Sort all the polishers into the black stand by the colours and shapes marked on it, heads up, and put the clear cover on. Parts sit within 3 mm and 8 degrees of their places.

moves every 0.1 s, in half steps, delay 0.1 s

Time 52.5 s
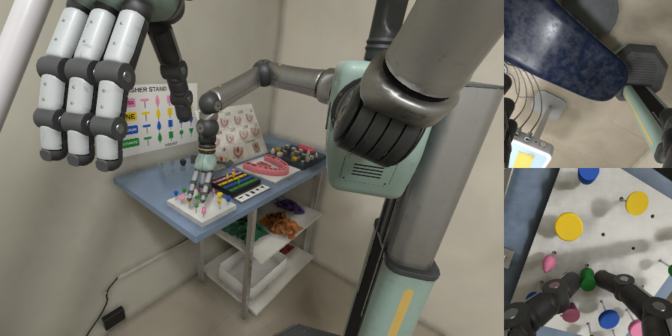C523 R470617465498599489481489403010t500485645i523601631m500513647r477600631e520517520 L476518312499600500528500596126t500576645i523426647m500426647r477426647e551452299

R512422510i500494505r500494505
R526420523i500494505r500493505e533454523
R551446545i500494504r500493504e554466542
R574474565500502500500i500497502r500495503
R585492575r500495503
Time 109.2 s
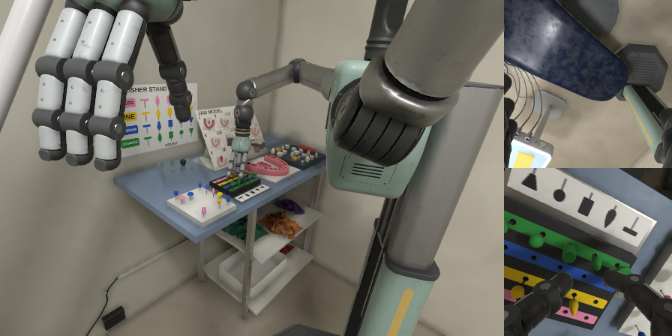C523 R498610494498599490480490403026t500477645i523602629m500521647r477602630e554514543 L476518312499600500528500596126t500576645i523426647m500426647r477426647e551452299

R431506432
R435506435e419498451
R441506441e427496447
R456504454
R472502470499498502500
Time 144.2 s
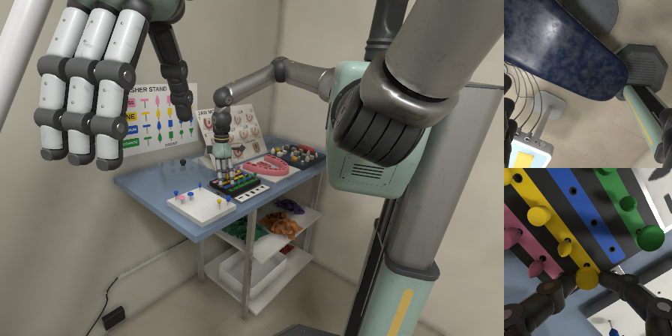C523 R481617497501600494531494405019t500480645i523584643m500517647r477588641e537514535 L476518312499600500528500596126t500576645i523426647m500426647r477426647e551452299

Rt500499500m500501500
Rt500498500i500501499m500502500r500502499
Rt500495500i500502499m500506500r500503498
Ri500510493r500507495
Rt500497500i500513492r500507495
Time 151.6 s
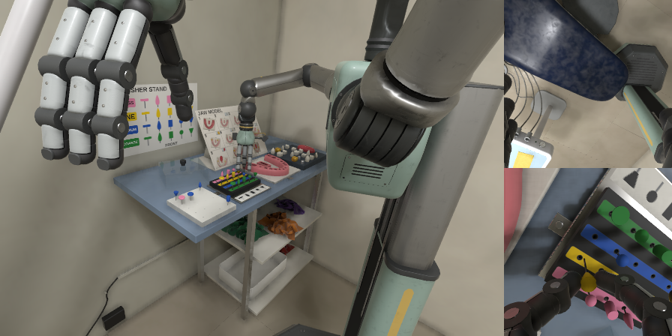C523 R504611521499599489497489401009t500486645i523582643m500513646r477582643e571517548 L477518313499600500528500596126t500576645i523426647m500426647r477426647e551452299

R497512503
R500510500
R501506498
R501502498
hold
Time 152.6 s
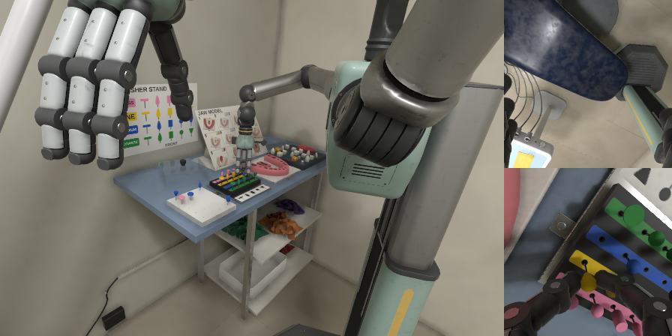C523 R504616522499599489497489401009t500486645i523582643m500513646r477582643e570519548 L477518313499600500528500596126t500576645i523426647m500426647r477426647e551452299

R504506499
hold
hold
hold
Rt500503499m500496499
Rt500501500m500499500
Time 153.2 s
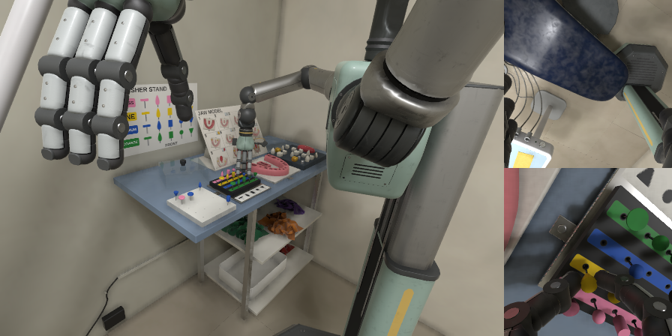C523 R504617522499599489496489401009t500486645i523582643m500513647r477582643e570519548 L477518313499600500528500596126t500576645i523426647m500426647r477426647e551452299

Rt500499500m500501500
hold
Rt500498500m500501500
Rt500498500
Rt500494500i500501499m500505500r500501499
Rt500493500i500510495m500506500r500511494
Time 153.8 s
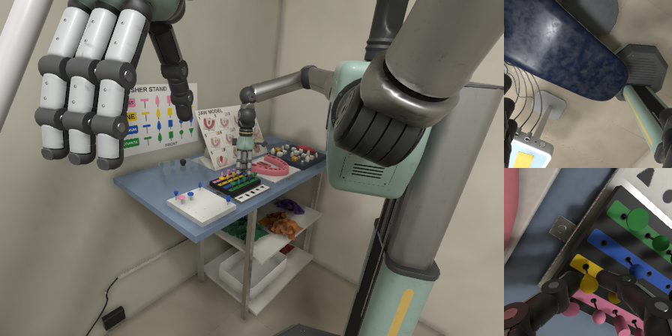C523 R504617522499599489496489401013t500484645i523582643m500515647r477582643e570519548 L477518313499600500528500596126t500576645i523426647m500426647r477426647e551452299

Ri500515491r500515490
Ri500512492r500515490
Ri500511492r500510492
Rr500507495
R501484498i500506496r500504497e498486499
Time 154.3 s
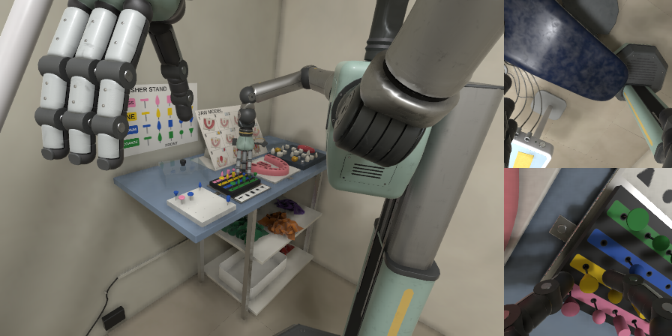C523 R504617522499599489496489401025t500478645i523597634m500521647r477598633e570519548 L477518313499600500528500596126t500576645i523426647m500426647r477426647e551452299

R497458495
R481450481500502500500r500501499
R456468459500506500500i500501499
R435488440501508498500
R425500432501508498500
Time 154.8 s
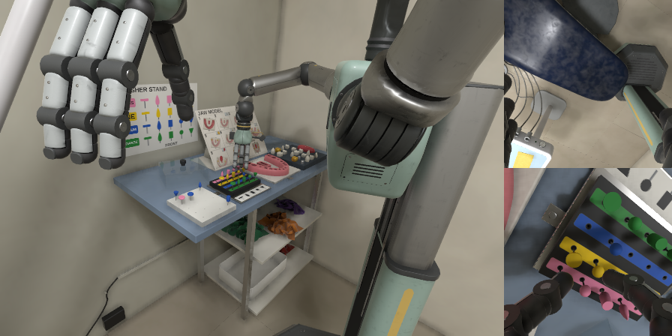C523 R500609518499599489494489401026t500477645i523601631m500521647r477602630e566516547 L477518313499600500528500596126t500576645i523426647m500426647r477426647e551452299

R425506432500508500500r500502498
R429506433499508502500
R431506434501508503500e415498458
R430506436502508501500e415494452
R430506436500508500500
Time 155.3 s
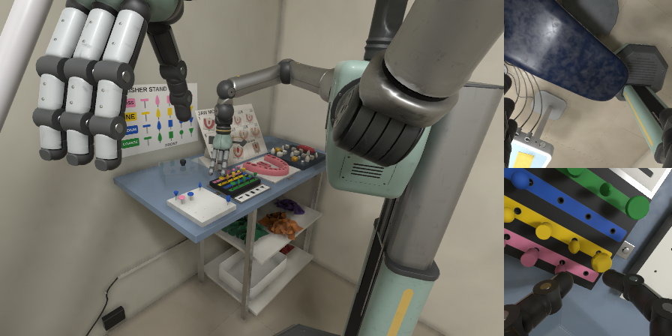C523 R480610500498599489487489401026t500477645i523601631m500521647r477601631e543515538 L476518313499600500528500596126t500576645i523426647m500426647r477426647e551452299

R432506436499506502500
R443504448499506502500
R460502462
R478500478499502502500
R494500492
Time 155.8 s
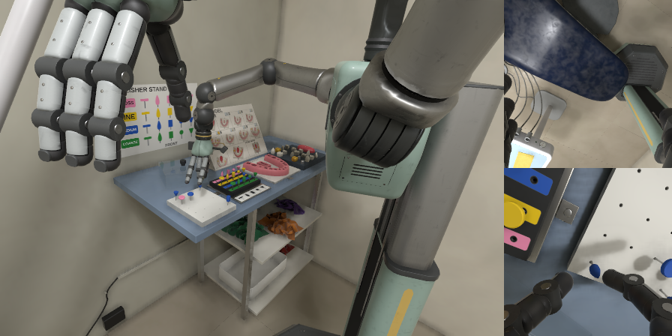C523 R463612485498599490481489402026t500477645i523601631m500521647r477601631e525516525 L476518312499600500528500596126t500576645i523426647m500426647r477426647e551452299

hold
hold
hold
hold
R502498501
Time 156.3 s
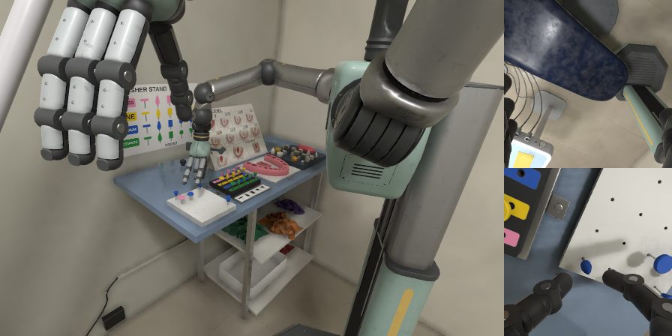C523 R462612484497599489481489402026t500477645i523601631m500521647r477601631e524516525 L476518312499600500528500596126t500576645i523426647m500426647r477426647e551452299

R503498503
hold
hold
hold
R500516500t500502500m500498500r500502498
R501530498t500503499i500501499m500494498r500501499
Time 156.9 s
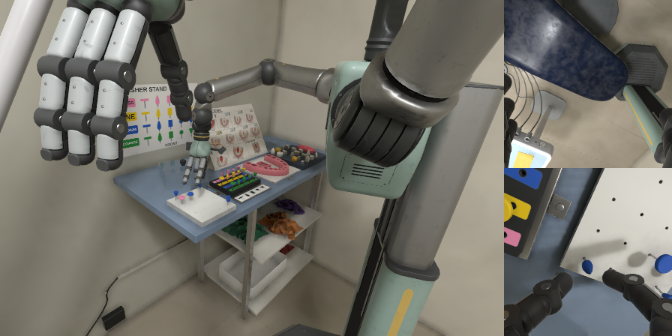C523 R462612484497599489481489402026t500477645i523601631m500521647r477601631e525516525 L476518312499600500528500596126t500576645i523426647m500426647r477426647e551452299

R503532499t500502500i500502498m500498500r500502498
R502524501r500503497
hold
Ri500503497m500501500
R503498499
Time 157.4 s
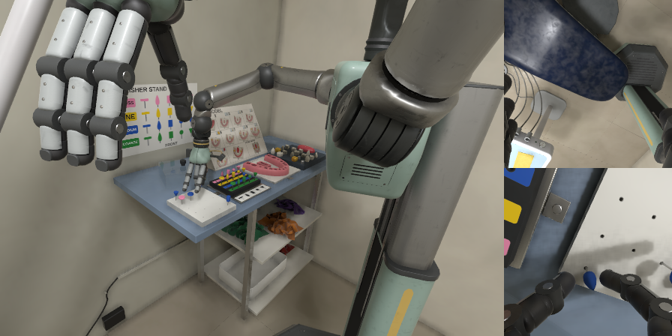C523 R462619484498599489481489403021t500479645i523601631m500518647r477600631e523520524 L476518312499600500528500596126t500576645i523426647m500426647r477426647e551452299

hold
hold
hold
Rt500504500i500502498m500496500r500502498
Rt500505500m500495500
Rt500505500m500495500
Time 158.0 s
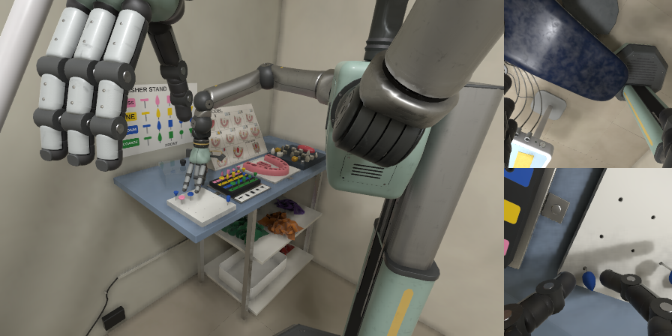C523 R462619484497599489481489403019t500481645i523600631m500517647r477600632e523520524 L476518312499600500528500596126t500576645i523426647m500426647r477426647e551452299

Rt500505500m500495500r500503497
Rt500505500m500495500
Rt500505500m500495500
Rt500501499m500497499
Rt500504498i500501499m500492496r500502498
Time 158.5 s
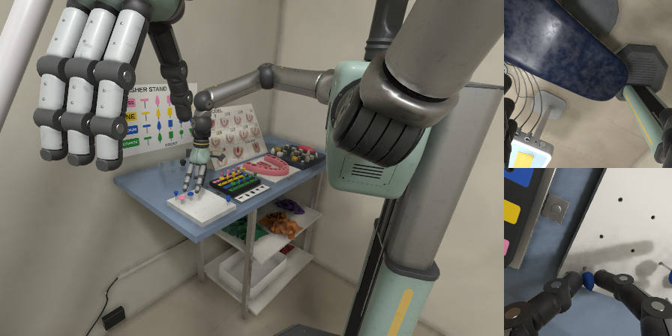C523 R462619484497599489481489403009t500486645i523600632m500513648r477599632e523520524 L476518312499600500528500596126t500576645i523426647m500426647r477426647e551452299

Rt500505498i500497502m500491496r500498501
Rt500506498i500495504r500496503
R502482501i500495504m500492497r500496503
R502454501i500498502r500498501
R508430502500502500500i500499501e511458506
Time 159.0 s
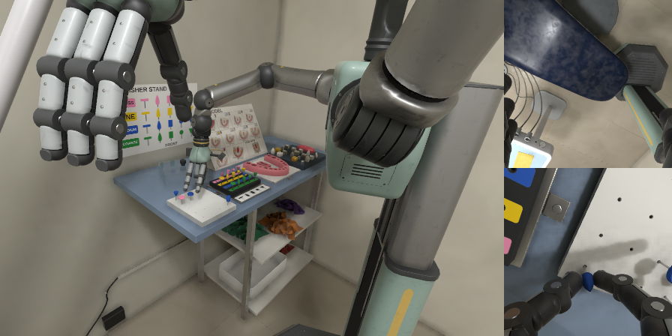C523 R462616484497599489481489402007t500486645i523592638m500511646r477591638e524519524 L476518312499600500528500596126t500576645i523426647m500426647r477426647e551452299

R521420507500506500500
R545432516500512500500r500503498
R575460528501518498500
R595484537501522498500e575480549
R606494538501524498500e585484550
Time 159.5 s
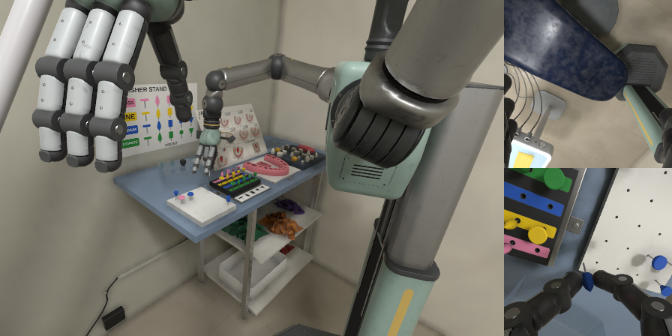C523 R473601488496599490471490405007t500486645i523591638m500511646r477589640e533511531 L476518312499600500528500596126t500576645i523426647m500426647r477426647e551452299

R597508533498524499500e584500546
R582530526498520499500e570522537
R555542518501514498500
R527546508
R506536502
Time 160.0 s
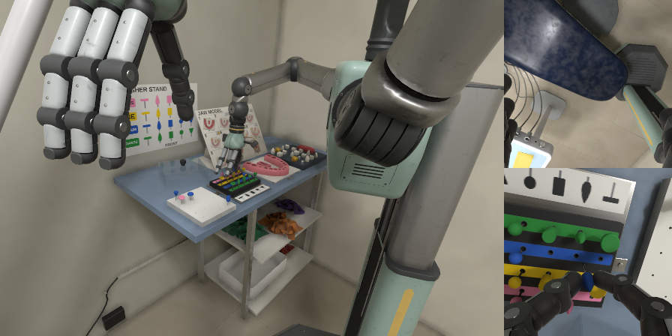C523 R494608495495599491454489412007t500486645i523591638m500511646r477590639e553512542 L477518313499600500528500596126t500576645i523426647m500426647r477426647e551452299

hold
hold
hold
hold
hold
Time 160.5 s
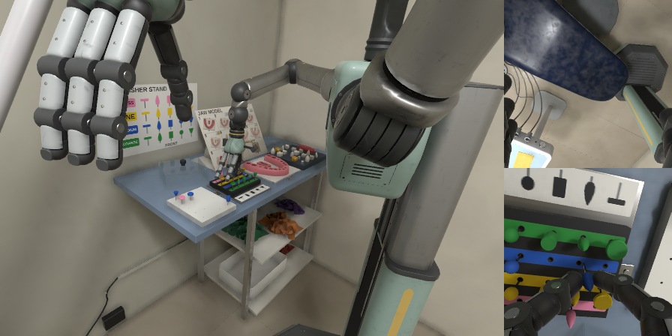C523 R494611496495599491454490412007t500486645i523591638m500511646r477590639e552515542 L477518312499600500528500596126t500576645i523426647m500426647r477426647e551452299

hold
hold
R501500498
hold
hold
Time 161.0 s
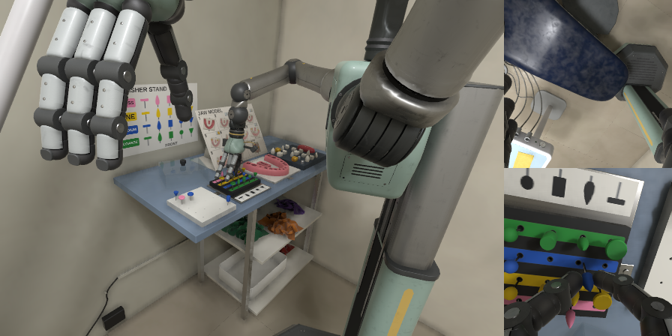C523 R493611495496599491454490412007t500486645i523591638m500511646r477590639e552515542 L476518312499600500528500596126t500576645i523426647m500426647r477426647e551452299

hold
R502504507
R503510511
R501514509
R500512506
R499510502
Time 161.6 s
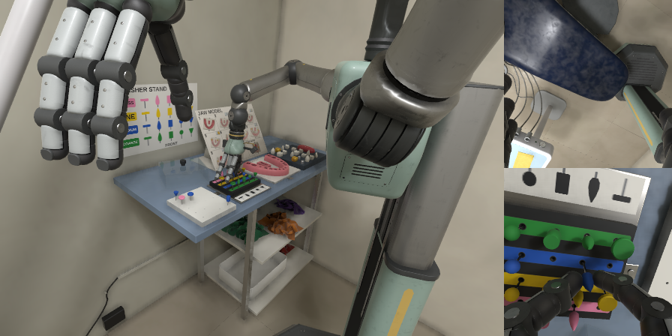C523 R493613497495599491454490412007t500486645i523591638m500511646r477590639e552516543 L477518312499600500528500596126t500576645i523426647m500426647r477426647e551452299

R500508500
R503504499
hold
hold
hold
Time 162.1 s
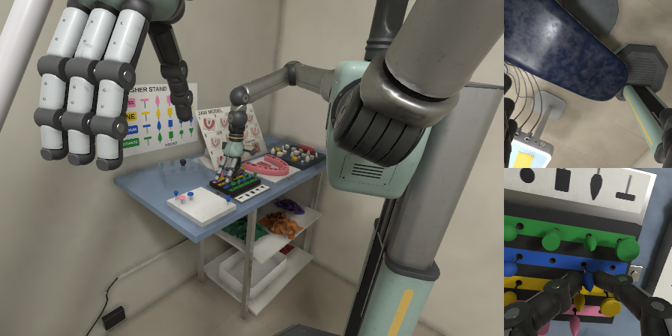C523 R493615497496599491454490412007t500486645i523591638m500511646r477590639e552517543 L476518312499600500528500596126t500576645i523426647m500426647r477426647e551452299

R502504501
R502510501
R504514501
R504512501
hold
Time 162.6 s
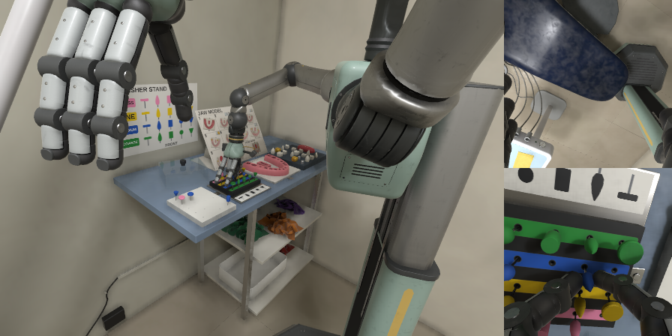C523 R493617497496599491454490412007t500486645i523591638m500511646r477590639e552517543 L476518312499600500528500596126t500576645i523426647m500426647r477426647e551452299

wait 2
Rt500503499m500496499r500501500
Rt500501500m500499500
Rt500499500m500501500
Rt500499500r500500501
Rt500498500m500501500
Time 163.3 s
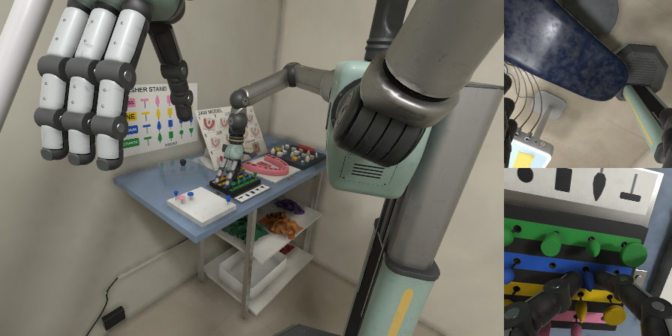C523 R493618498495599491454490412009t500486645i523591638m500513647r477590639e552518543 L476518312499600500528500596126t500576645i523426647m500426647r477426647e551452299

hold
Rt500495500m500505500r500501500
Ri500506496r500506496
Ri500508493r500509493
Ri500508493r500510492
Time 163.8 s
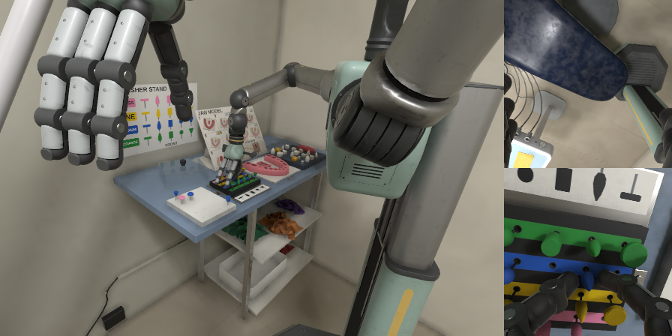C523 R493618498495599491454490412017t500482645i523592638m500516647r477590639e552518543 L476518312499600500528500596126t500576645i523426647m500426647r477426647e551452299

Ri500507494r500508494
Ri500505496r500506495
R501482498
R500454494499498502500
R500448468499494502500r500501499e490472493
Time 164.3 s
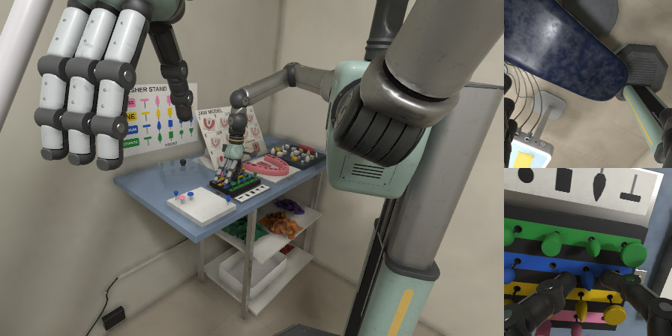C523 R493617498496599491454490412020t500480645i523602630m500518647r477602630e552517543 L476518313499600500528500596126t500576645i523426647m500426647r477426647e551452299

R497468430500486500500e455474477
R495488404501480498500
R492498394500478500500
R494502395500480500500r500502498
R494502400500480500500
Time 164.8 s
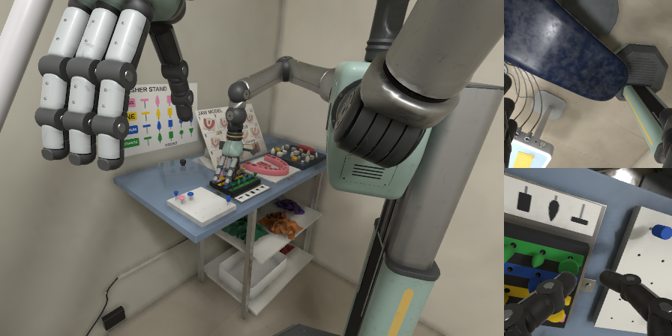C523 R492610479496599490467490406020t500480645i523602629m500518647r477601631e541513536 L476518312499600500528500596126t500576645i523426647m500426647r477426647e551452299

R498502415498482499500e435496452
R497502436497486501500
R499500462499492502500
R502500486
hold
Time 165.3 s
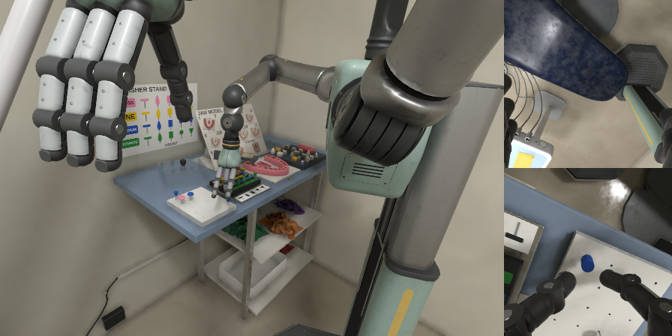C523 R491611459498599490480490403020t500480645i523602629m500518647r477601631e526512525 L476518312499600500528500596126t500576645i523426647m500426647r477426647e551452299

R503500503498500499500
hold
R502498501
R502508501t500498500m500502500
R503526503
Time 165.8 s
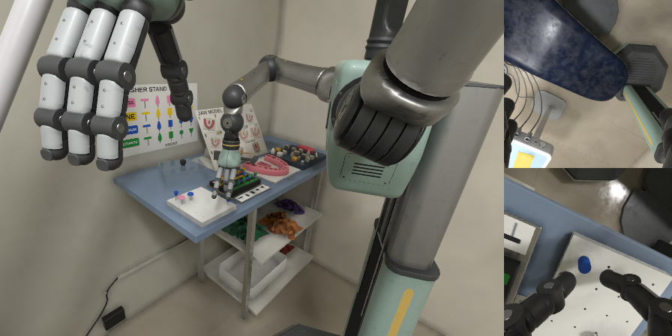C523 R491611459498599489480489403020t500480645i523602629m500518647r477601631e526513525 L476518312499600500528500596126t500576645i523426647m500426647r477426647e551452299

R503536503
R502530501
R502518501
hold
hold
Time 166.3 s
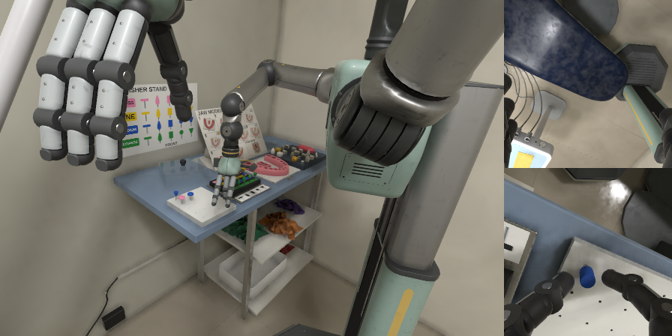C523 R491618459498599489480489403024t500478645i523602629m500520647r477601631e524517525 L476518312499600500528500596126t500576645i523426647m500426647r477426647e551452299

hold
hold
hold
R504500501
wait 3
Rt500504500m500495500r500502498
Rt500506500m500494500
Rm500494500
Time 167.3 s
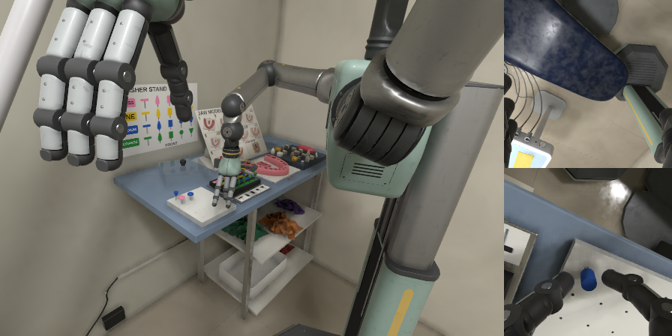C523 R491618459498599489480489403023t500479645i523602629m500519647r477601631e525517525 L476518312499600500528500596126t500576645i523426647m500426647r477426647e551452299

Rt500506500m500494500r500502498
Rt500506500m500494500
Rt500506500m500494500
Rt500503499m500495498r500502498
Rt500505497i500496504m500490495r500499501
